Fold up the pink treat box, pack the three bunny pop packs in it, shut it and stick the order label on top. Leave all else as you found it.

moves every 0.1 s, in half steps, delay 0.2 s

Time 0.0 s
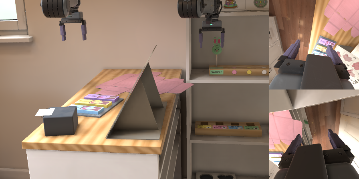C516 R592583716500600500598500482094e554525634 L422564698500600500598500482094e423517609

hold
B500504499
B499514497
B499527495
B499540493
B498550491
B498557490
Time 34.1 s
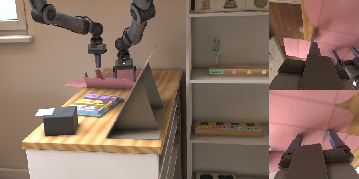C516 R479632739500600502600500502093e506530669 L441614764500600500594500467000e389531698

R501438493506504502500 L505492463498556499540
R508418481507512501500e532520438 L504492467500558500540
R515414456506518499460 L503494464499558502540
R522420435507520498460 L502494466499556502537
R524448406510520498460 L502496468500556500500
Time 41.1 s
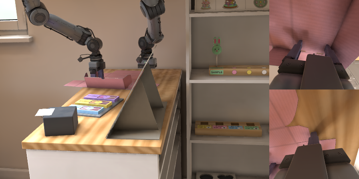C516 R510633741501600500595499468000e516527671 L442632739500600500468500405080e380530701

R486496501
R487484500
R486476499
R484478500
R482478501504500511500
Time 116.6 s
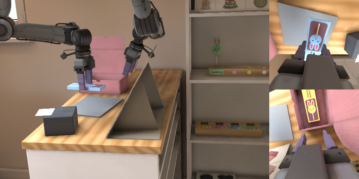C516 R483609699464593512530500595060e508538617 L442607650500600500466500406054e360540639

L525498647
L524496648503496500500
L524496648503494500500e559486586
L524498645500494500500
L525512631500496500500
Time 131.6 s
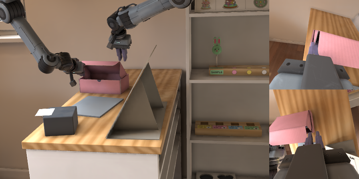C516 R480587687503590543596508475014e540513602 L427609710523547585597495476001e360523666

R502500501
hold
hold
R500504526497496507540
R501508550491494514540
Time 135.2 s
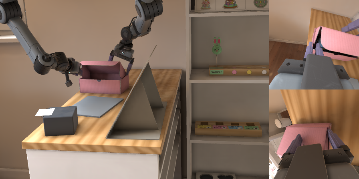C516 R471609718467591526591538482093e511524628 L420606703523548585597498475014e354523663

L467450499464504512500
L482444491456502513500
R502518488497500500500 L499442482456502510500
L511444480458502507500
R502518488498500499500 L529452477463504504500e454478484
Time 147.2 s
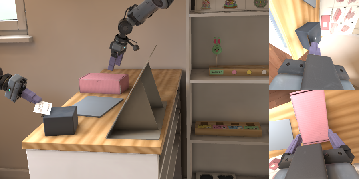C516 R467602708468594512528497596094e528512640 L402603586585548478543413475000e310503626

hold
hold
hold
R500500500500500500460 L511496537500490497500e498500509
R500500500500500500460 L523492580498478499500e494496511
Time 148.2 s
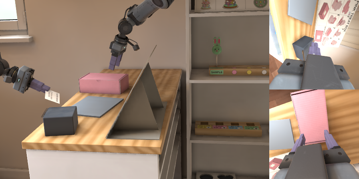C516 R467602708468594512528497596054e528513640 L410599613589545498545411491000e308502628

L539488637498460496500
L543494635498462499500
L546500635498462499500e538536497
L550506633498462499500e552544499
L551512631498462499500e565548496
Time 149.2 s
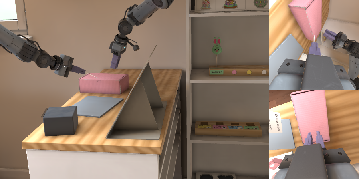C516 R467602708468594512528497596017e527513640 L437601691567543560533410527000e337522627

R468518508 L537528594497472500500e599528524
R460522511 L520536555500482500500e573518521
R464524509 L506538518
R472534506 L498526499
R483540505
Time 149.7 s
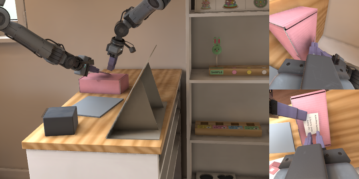C516 R460606710468594512528497596017e521514643 L446609711554543572526410535000e359529632

R495530503
R499516502 L500500500
R500508500
R501508496
R501508496
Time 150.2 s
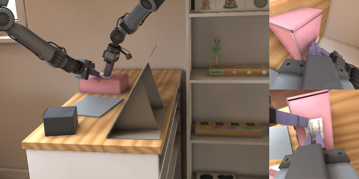C516 R457613711468594512528497596017e516515645 L446611711554543572526410535000e360529632

hold
R501508496497500500500
hold
hold
L500500500500500500510
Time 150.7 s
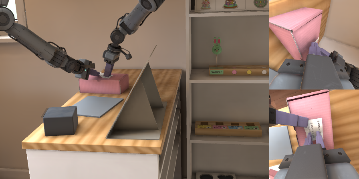C516 R457613711468594512528497596017e516515645 L446611711554543572526410535000e360529632

L500500500500500500508
hold
hold
hold
hold
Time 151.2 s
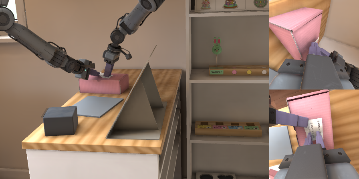C516 R457613711468594512528497596017e516515645 L446611711554543572526410535006e360529632

L498500496
L490492487
L480484476499500502500
L465474474493500505500
R500506497500500497500 L456460478488500508500
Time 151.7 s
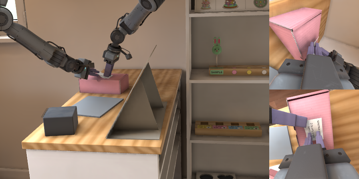C516 R457613711468594512528497596017e516515645 L443609708554544572526410535006e357528630

R496502499495500483500 L447452480483500512500
R492500501490502468500 L445450482480500515500
R486500504487502459500 L441448493480500515500
R488502506487502456500 L445446502481500513500e431470509
R491504505493500471500 L451450504483500512500
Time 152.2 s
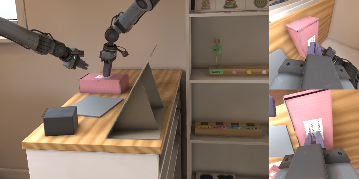C516 R456614711488599506528497596017e507514651 L429596703547561564536421549006e336522625

R496506502496500489500 L458458504486500511500
R504510495 L479478501492500507500
R504508495 L493494502
L500500500
R504506495
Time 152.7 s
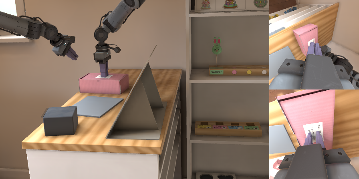C516 R454615712501600503528497596017e498513656 L420587704542571557542429556006e326517627

R496500499
R487494503
R470494509
R462496513
R474504507
R493508502
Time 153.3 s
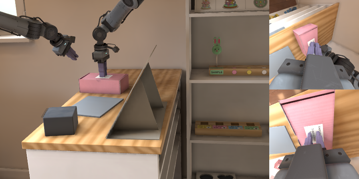C516 R449614713501600502528498596017e493512658 L420587704542570557542429556006e326517627

R501508498
R501508498
R503508497
hold
hold
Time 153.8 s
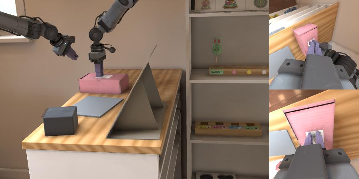C516 R448615714501600502528497596017e492511658 L420587704542570557542429556006e326517627

R501492498500500500540 L491490492500500500540
R503476497500500500540 L481482485500500500540
R516454487501500506540e553504486 L478478482498500499540
R537438476502500510540 L480478484500500500540
R554428469503500513540 L483478483500500500540
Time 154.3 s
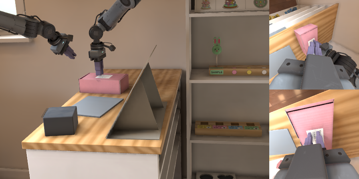C516 R449609712499600503528497596017e498512657 L417584702542571557542429557016e322514626

R553426466503500513540 L481480482500500500540
R545434472504498511540 L488486490500500500540
R536448478502498510537 L495496496500500500540
R523470488 L502500501500500500540
R509486495 L499500502500500500536
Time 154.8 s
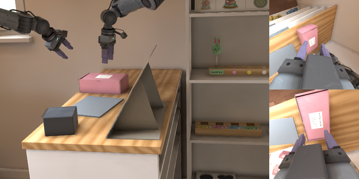C516 R461591705489599507528497596082e519514645 L413580698542571557542429557058e317510624

R501496498499500502500 L499500502
hold
R501500498
hold
hold
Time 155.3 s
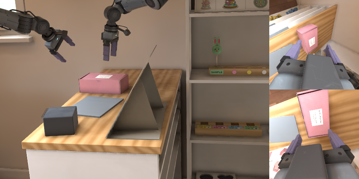C516 R463589704487599506528498596094e521513644 L413580699542571557542429557086e318510624

hold
hold
hold
hold
hold
hold
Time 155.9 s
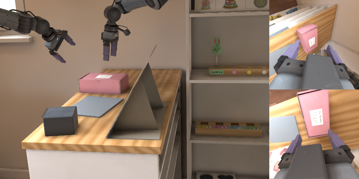C516 R463589704488599506528498596094e521513644 L413580699542571557542429557094e318510624

hold
hold
hold
hold
hold
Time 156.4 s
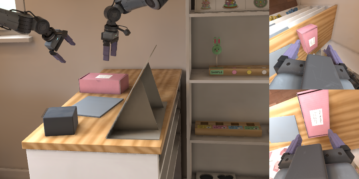C516 R463589704488599506528498596094e521513644 L413580699542571557542429557094e318510624

done
